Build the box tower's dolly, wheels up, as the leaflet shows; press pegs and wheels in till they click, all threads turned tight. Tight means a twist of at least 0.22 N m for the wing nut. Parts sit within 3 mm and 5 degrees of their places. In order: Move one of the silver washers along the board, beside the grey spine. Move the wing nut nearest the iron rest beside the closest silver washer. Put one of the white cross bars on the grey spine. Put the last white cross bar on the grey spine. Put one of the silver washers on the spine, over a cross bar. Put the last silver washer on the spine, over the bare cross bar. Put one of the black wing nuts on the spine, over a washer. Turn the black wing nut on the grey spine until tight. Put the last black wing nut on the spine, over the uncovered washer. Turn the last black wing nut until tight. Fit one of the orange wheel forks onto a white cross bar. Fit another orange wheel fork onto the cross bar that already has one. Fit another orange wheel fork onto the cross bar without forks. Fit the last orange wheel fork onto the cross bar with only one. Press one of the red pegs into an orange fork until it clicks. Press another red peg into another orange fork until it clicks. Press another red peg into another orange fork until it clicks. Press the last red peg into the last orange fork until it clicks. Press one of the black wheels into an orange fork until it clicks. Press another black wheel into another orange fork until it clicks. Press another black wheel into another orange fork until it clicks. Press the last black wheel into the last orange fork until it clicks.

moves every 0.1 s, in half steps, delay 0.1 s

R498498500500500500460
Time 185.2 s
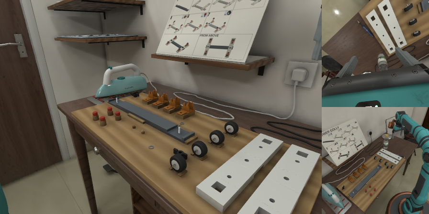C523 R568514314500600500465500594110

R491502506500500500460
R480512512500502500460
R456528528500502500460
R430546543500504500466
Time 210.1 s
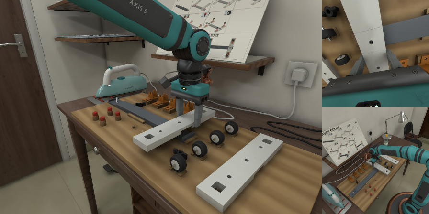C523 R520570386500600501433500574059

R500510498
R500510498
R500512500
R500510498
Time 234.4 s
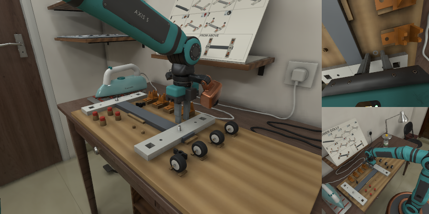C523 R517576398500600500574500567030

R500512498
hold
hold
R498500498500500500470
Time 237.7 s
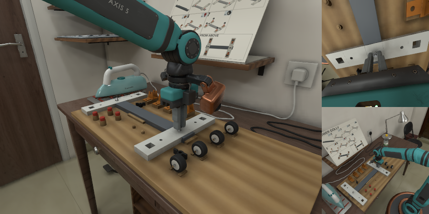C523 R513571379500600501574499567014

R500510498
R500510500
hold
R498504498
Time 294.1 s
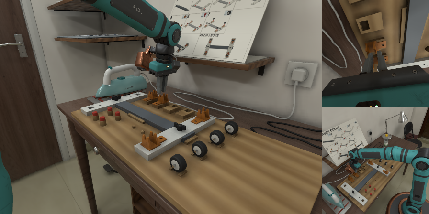C523 R499562442489598513426501433013

hold
R498510498
R498524498
R498536498
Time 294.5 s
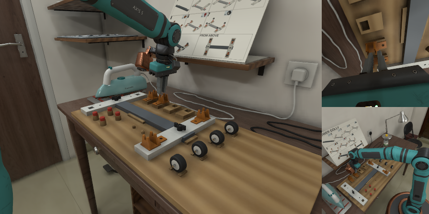C523 R499564442489598513426501433013

R500540498
R500532498
R500522498
hold
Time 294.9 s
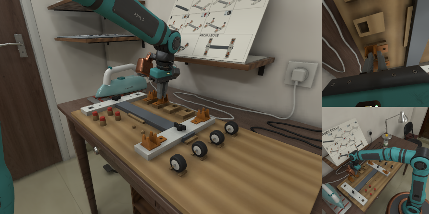C523 R499569442489598513426500433013

hold
hold
R500498498500500500487
hold
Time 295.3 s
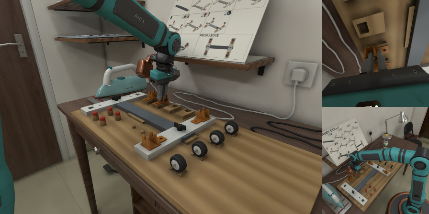C523 R499570442489598513426501433009

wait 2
R500496498
R500484498
R498466498
R498436498
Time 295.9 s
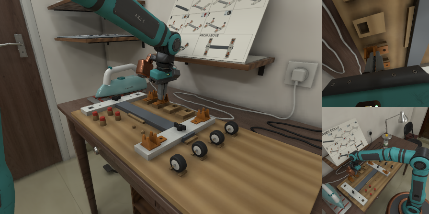C523 R499569442489598513426500433004

R492414501
R478410512
R460420527
R437446547500498500500
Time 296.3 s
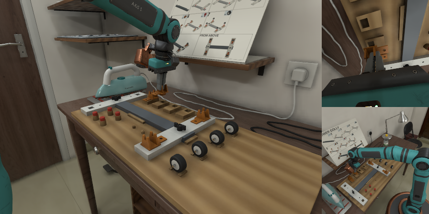C523 R496556444489598513426500433004

R420470563
R403490574
R396498579
R396506579
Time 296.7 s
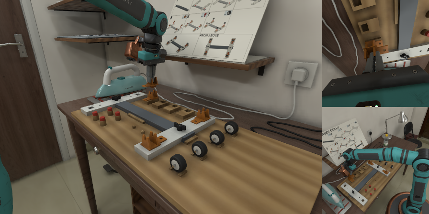C523 R485553453489599513426500433004

R403514574
R421534560
R443552544
R466556524
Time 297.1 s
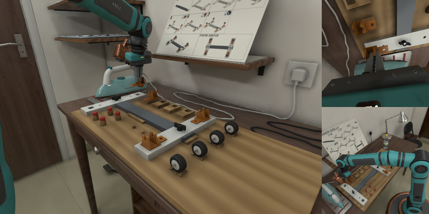C523 R471556465489599513426500433004

R482548511
R492534501
R498520498
hold
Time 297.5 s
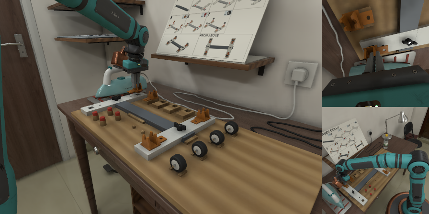C523 R468564467489598513426500433004

R500502498
hold
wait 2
R498500498
R498502498
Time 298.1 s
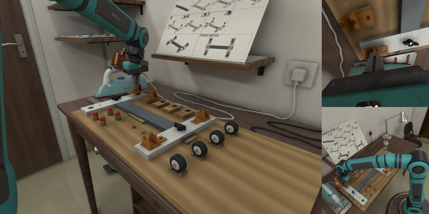C523 R468565467489598513426500433004

R498506498502500502500
R498508498
R499510496
R500510498
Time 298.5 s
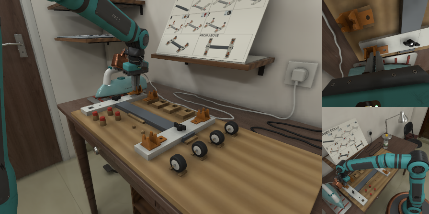C523 R468567467488598514426500433004

R500510498
R498508498
R498508498
R500506498
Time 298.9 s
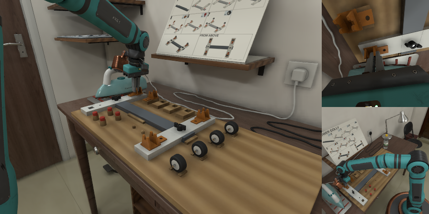C523 R468569467488598514426500433004

R500504498
hold
hold
R500500498500500500510
R500500498500500500509
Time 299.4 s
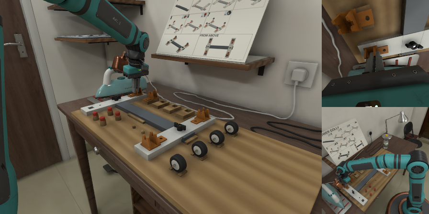C523 R468569467488598514426500433004

hold
hold
R497488496
R497472496
R507452493497500496500
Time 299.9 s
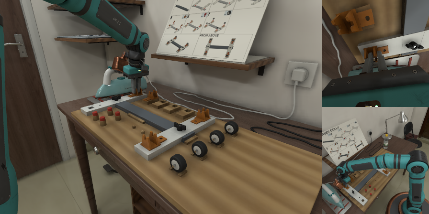C523 R468570467488598514426500433013

R523434482495500495500
R549434467490500492500
R575450451485500486500
R588472444483500485500
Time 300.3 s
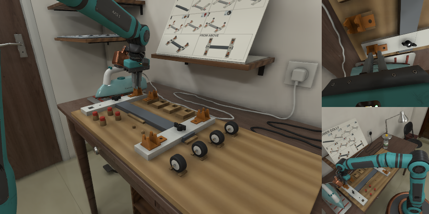C523 R472560464491599511426500433013

R588488444481500483500
R571502455485502486500
R545516468
R525524481495500495500
